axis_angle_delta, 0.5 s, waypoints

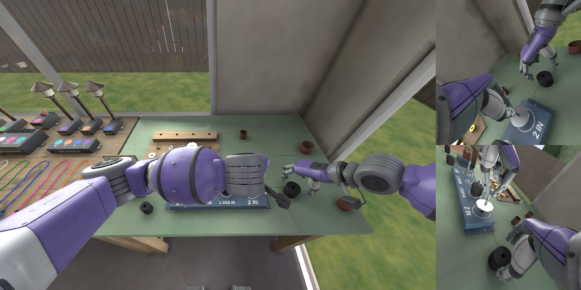R 387 -272 58, 0 0 -100, 77 64 0, 63, tips 15 8 124, 24 86 126, 7 86 125, -10 40 66. L 380 -118 109, 5 -3 -100, -87 50 -6, 0, tips 15 -38 125, 16 -56 126, 6 -44 64, -10 -42 57. Base. Head 0 48. Camera 150 0 529, 67 0 -74, 0 -100 0

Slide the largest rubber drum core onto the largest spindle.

right position: -0.1 0.0 -1.3; gripper: 6.4; thumb: 0.0 0.0 0.0; index: 0.0 0.0 0.0; middle: 0.0 0.0 0.0; ring: 0.0 0.1 -0.1
left position: -0.1 0.0 -0.4; rotation: -0.08 -0.74 0.67 0.2; thumb: 0.1 -0.8 -0.2; index: 0.1 0.8 -0.3; middle: 0.0 0.0 0.0; ring: 0.0 0.1 0.1
base: 0.0 0.0 0.0
